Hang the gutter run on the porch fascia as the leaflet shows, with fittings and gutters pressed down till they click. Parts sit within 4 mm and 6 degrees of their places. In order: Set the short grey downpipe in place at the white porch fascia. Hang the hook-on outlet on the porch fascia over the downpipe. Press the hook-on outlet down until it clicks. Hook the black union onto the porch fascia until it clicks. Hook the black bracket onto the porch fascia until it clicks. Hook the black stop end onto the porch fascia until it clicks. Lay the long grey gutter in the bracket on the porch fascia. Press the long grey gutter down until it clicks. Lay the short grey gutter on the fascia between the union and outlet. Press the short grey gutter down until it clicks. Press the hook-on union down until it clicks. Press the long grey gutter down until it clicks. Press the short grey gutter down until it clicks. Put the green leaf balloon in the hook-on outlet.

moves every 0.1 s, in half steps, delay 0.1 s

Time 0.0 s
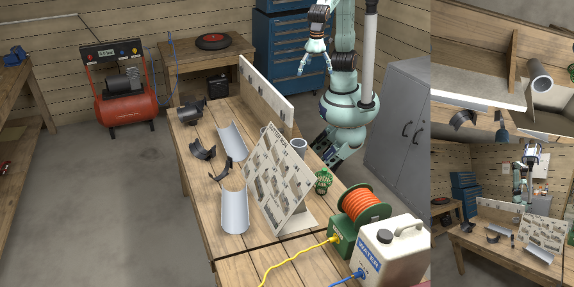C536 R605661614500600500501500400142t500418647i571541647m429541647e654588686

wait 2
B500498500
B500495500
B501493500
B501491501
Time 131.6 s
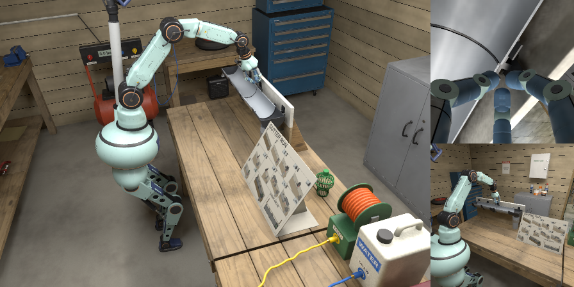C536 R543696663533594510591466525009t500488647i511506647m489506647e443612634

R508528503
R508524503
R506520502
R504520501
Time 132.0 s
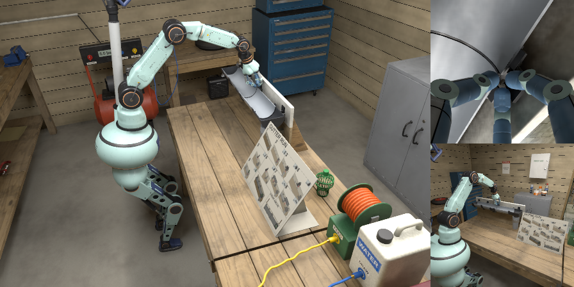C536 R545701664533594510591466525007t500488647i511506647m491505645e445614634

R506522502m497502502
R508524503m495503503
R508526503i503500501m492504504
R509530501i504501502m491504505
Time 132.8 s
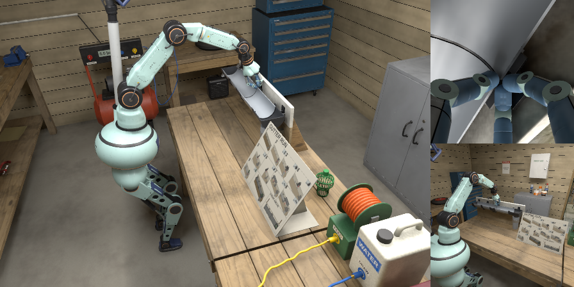C536 R545703664535593510590464525002t500487647i507505645m495504643e446615635

R507530500i509502504m483507508
R509532501i510502505m482507508
R509536501i511503505m480508509
R511540502i512503505m478508509
R511542502i513503505m477509509
Ri514503506m475509510
Ri515503506m474509510
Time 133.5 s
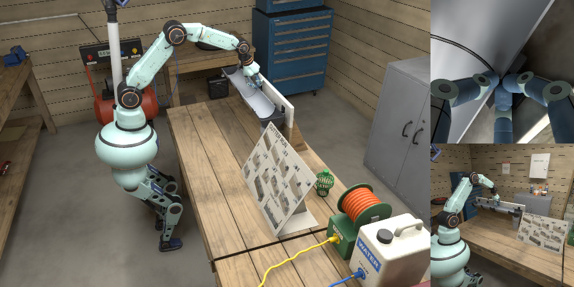C536 R546703664535593511590463525002t500487647i507505644m495504643e446615635

Ri516504507m472510510
Ri518504507m470510510
Ri512503505m481506508
R507532500t500506497i500498499m497499501
R503522499i499497499m499498500
R498508499m500498500
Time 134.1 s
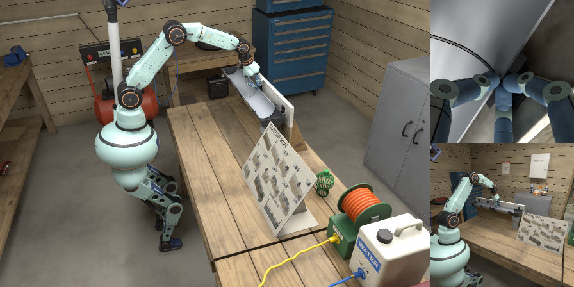C536 R545703664534593510590464525001t500489646i507506644m496504643e446615635

R492490497i498497499
R485468494
R480450498499498502500t500503499i495497498m503498499
R474462521494490505500t500504499i494497497m504497498
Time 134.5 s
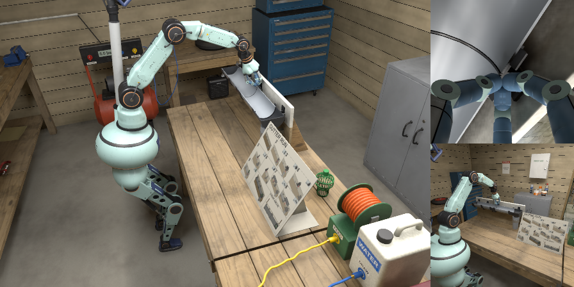C536 R543697664533594510590466526000t500491645i508504645m494504644e443612634

R477486533492488509500t500503499i495498498m503498499
R490500522495492507500t500498502i502502502m496502503
hold
hold
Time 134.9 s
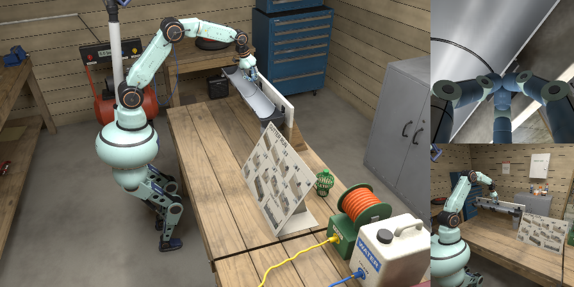C536 R540695668528596508590471532003t500490647i509505646m492505646e442612636

hold
hold
R478498543493484510500
R455496586485468519500
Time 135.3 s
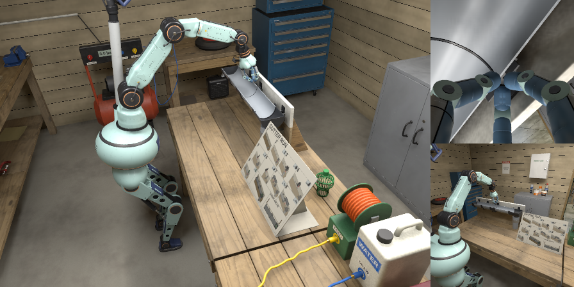C536 R538695671525596508589474537005t500489647i509506647m491505647e443613637

R448496600485462521500
R451498592488464521500
R453504586490466522500
R458514578491470520500
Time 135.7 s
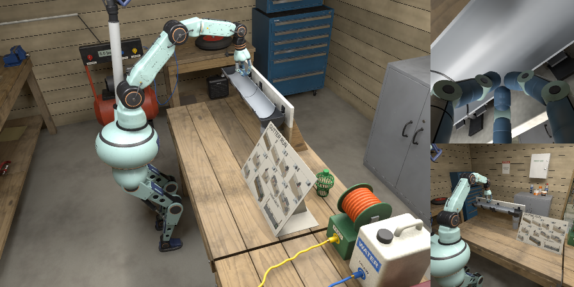C536 R526694691508600503578492562005t500489647i509506647m491505647e446620648

R467536562494476515500
R480556540498484511500
R491562516
R498562506502498501500
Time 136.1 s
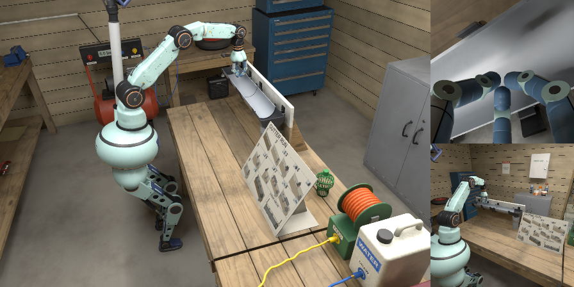C536 R521705701500600500570500571005t500489647i509506647m491505647e449628655

R500554500
R500548500
R500536500500500500500
R500522500
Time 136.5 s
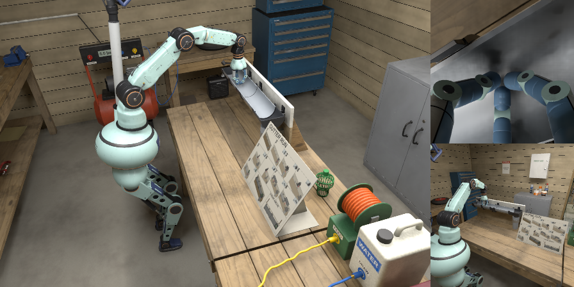C536 R521715701500600500570500571004t500490647i509506647m491505646e450630655

R498518499t500499500
R500522500
R500528500i500499500m498501501
R500532500t500497501
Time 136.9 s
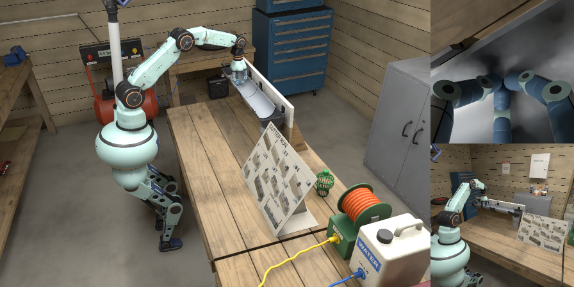C536 R521715701500600501570499571003t500491645i509506646m492504646e450630655

R500538500t500497502
R500542500i501499501m497502502
Rt500502499i496497498m504498498
Rt500508496i487492493m512493493
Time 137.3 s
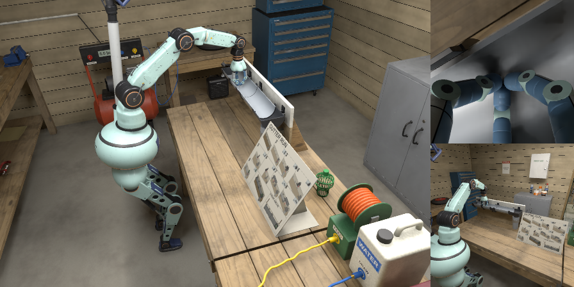C536 R521716701501600501570498571003t500491645i509506645m492504645e451630655

R502542501t500515492i480487486m520489486
Rt500520487i474485478m526485478
R503534502t500524484i471483473m530483472
R503510502i471483473
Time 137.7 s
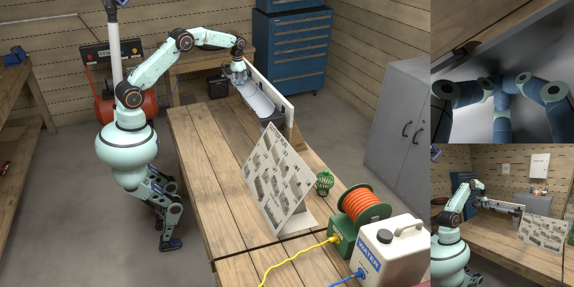C536 R521716700500600501570499571000t500494642i505503643m495503643e451631656

R503478502t500525483i469482470m532482469
R503442502t500525482i469482469m532481468
R502414494t500524483i470482471m531482470
R505416472t500521485i472483475m529483474
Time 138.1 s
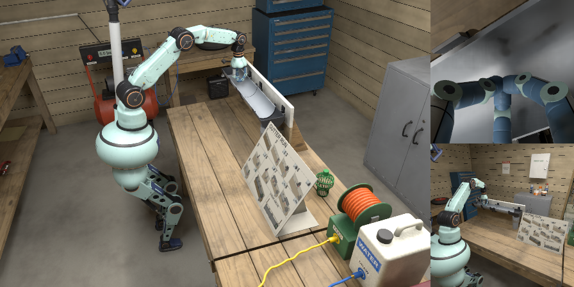C536 R521706700500600500570500571000t500495643i505503643m495503643e449628654

R509438465t500519487i475485478m526484477
R508472478t500518488i476486480m525485479
Rt500517490i478487482m523486481
Rt500515490i479487483m522487482
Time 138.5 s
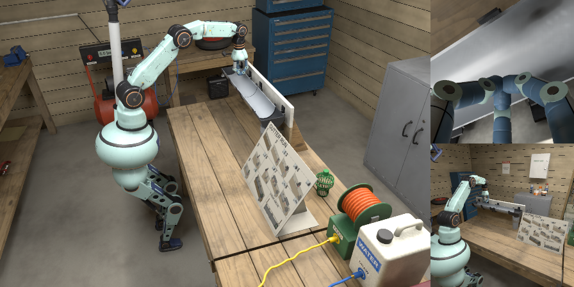C536 R523698696500600501570500571000t500494643i505503643m495503644e448625652

R503496485t500511493i484490488m517490487
R516488441t500505497i492494494m510495494
R525486403t500499500i500499499m502500499
R529492391t500497501i503501501m499501501
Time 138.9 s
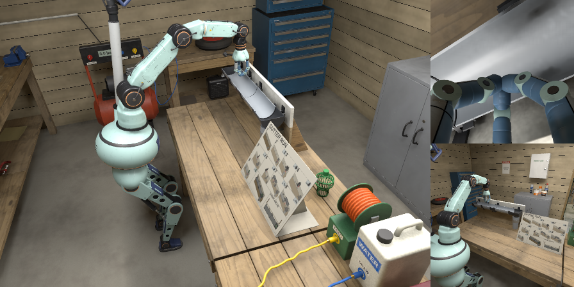C536 R526696684500600501570500571000t500492644i507503644m494503644e448622646

R529498394
R531500395
R530500397t500506497i492496495m508496495
R529500394t500515491i481489486m519489485
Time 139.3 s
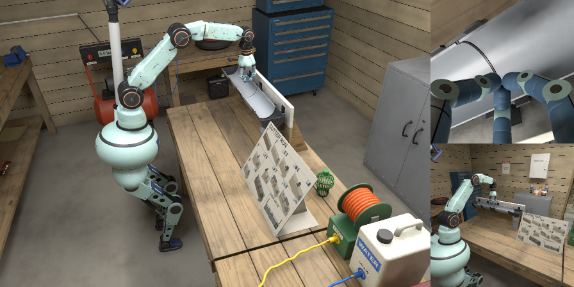C536 R532695661500600501570500571001t500491644i508504644m494504645e450620636

R528502396t500522486i474485478m526485477
R529504398t500514491i482490486m519489485
R527512404t500507496i490494494m511494493
R523530421t500500499i498499498m503498498
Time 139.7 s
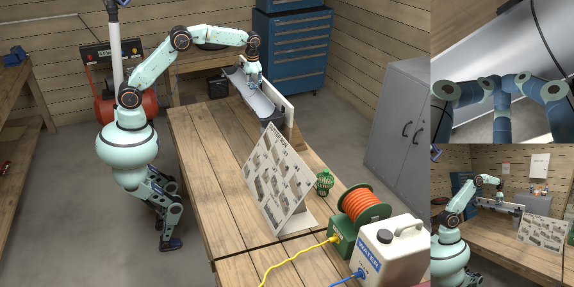C536 R538696639500600501570500571000t500493644i506502643m495503643e453621627

R517548444t500496501i503502501m497501501
R509560470
R504566488t500499501
R501558498t500508496i490494494m510494493
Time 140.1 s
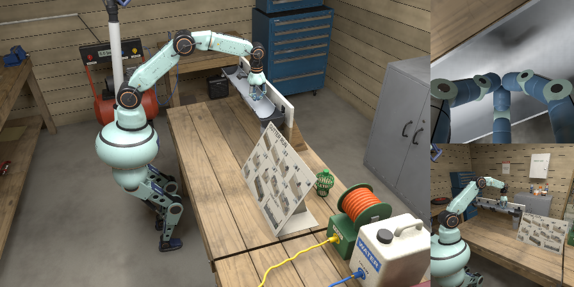C536 R541709631499600501570500571003t500489645i509504644m493504644e457625624

R500548500t500522486i475486479m526485478
R499534502t500529477i466481465m534481464
R499520502t500523484i473485475m527485474
R499516502t500516490i480489484m520488483
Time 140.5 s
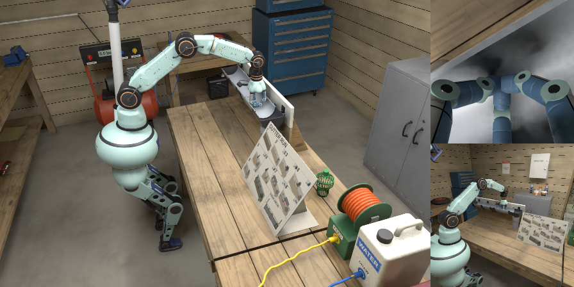C536 R541716631500600501570500571000t500493642i506502642m496502642e458627624

R500520500t500510494i487492491m514492490
R502526501t500503498i494496496m506496496
R502530501t500509495i487492491m514492490
Rt500521485i473485474m527484474
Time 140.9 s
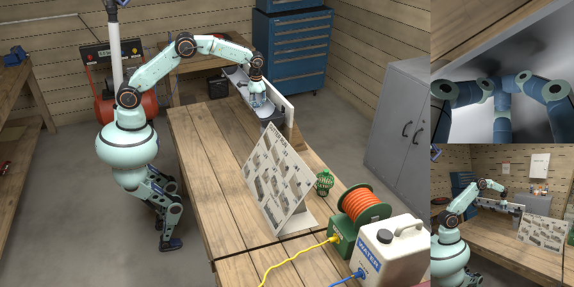C536 R541716631501600500570499571000t500493642i507502642m495503642e458627624

Rt500527479i467481465m533481464
Rt500527480
Ri467482467m533480466
R502518501t500525482i468483469m531481468
R502494501t500512492i480490484m519488484
R502466501t500489503i505504501m494503501
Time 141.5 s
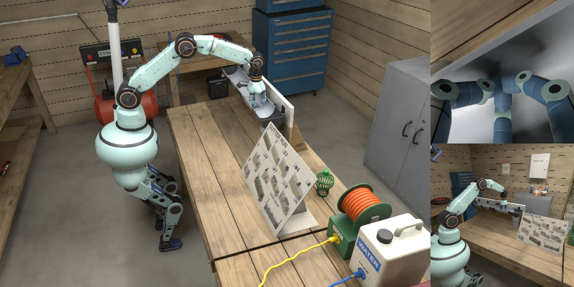C536 R540716631500600500570500571000t500494641i506502641m496503642e458627624

R502436501t500477505i519513505m479512505
R499418502t500478505i520513505m479512505
R499416502t500485503i516510504
R500420500
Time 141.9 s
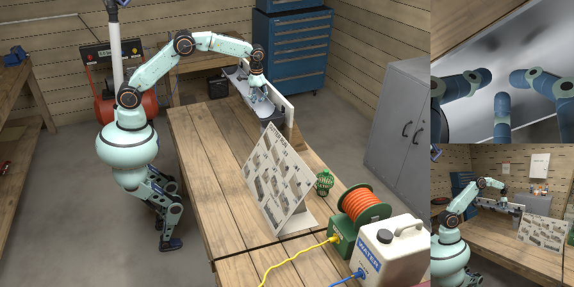C536 R541703631500600501570500571035t500473647i522512646m479512646e455623624

R500434500m497502500
R500452500
R500474500
hold
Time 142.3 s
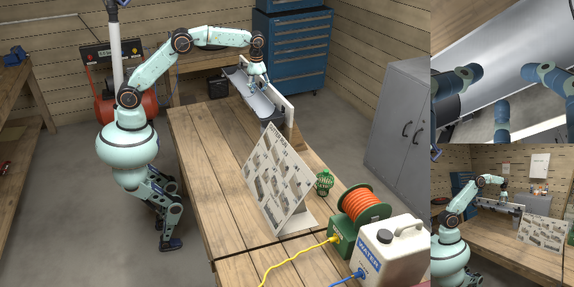C536 R541690631500600501570500571044t500470647i526515646m474515647e454621624

hold
hold
B500499500
B500497500
B500493500
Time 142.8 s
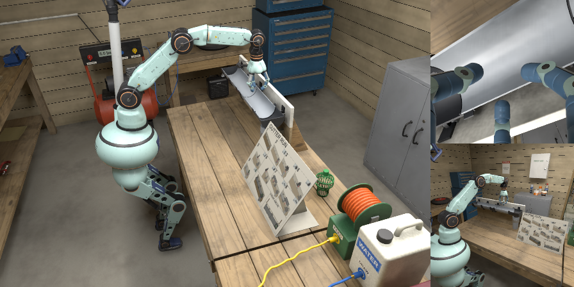C536 R541689631500600501570500571044t500470647i526515646m474515647e454621623

B500490500
B500487500
B499484500
B499480500
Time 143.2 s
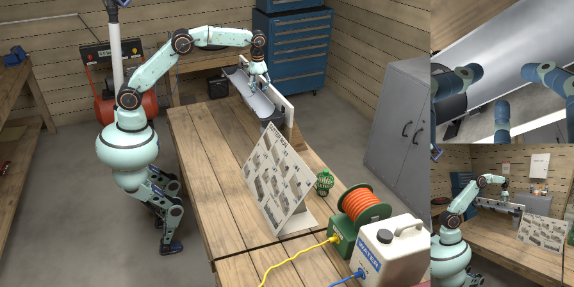C536 R542690627500600500570500571044t500470647i526515646m474515647e456621618

B499478500
B500476499
B500473499
B499471500
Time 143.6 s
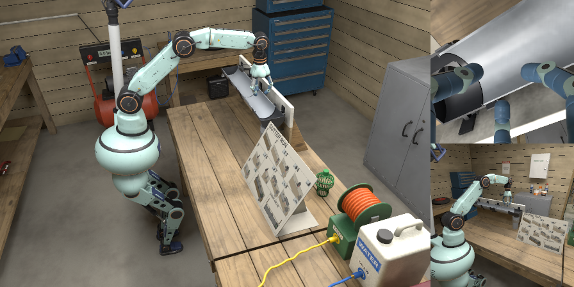C536 R544689617500600501570500571044t500470647i526515646m474515647e458621607

B499469500
B499467500
B499465500
B499464499
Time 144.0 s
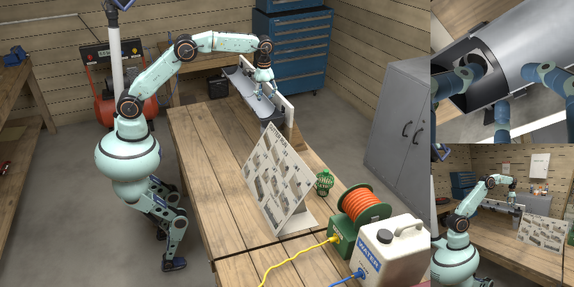C536 R548689603500600501570500571044t500470647i526515646m474515647e462621593

B500463499
B500462500
B499461500
B499460500
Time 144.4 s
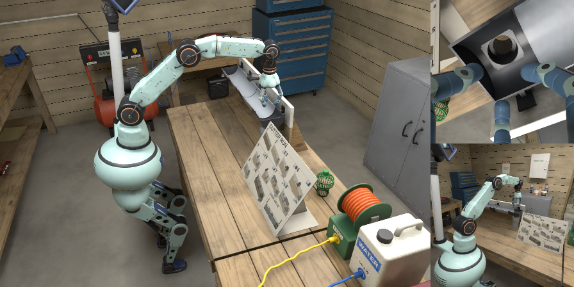C536 R552690587500600501570500571044t500470647i526515646m474515647e466621577

B499461499
B499461499
B499461500
B499462500
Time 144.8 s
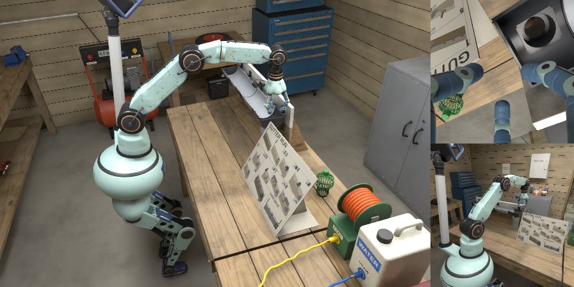C536 R556690570500600501570500571044t500470647i526515646m474515647e471621561

B499463500
B499464499
B499466499
B499468500
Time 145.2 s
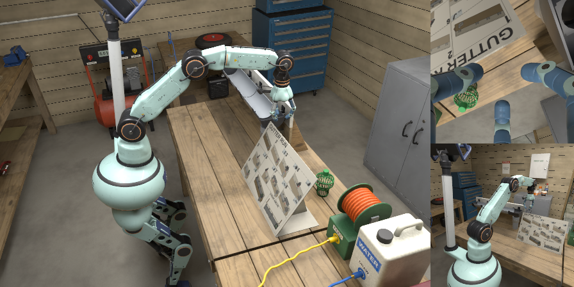C536 R560690554500600501571500571044t500470647i526515646m474515647e474621545

B500469500
B500471500
B499474500
B499476500
